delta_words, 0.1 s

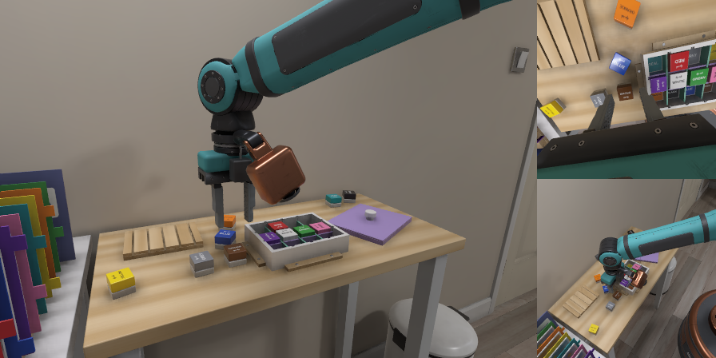R -58 213 511, 1 100 0, 89 -1 46, 45. Camera 294, 0 27 96, 100 -1 0

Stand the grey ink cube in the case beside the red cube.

R left 43 down 11 near 40 ccw 1
